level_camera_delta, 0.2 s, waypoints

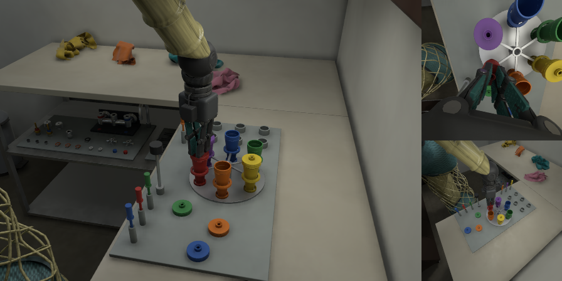R -30 498 775, 0 100 0, 84 0 -54, 11. Camera 627, 0 53 85, 100 0 0

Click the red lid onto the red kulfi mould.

R500499500500500501489
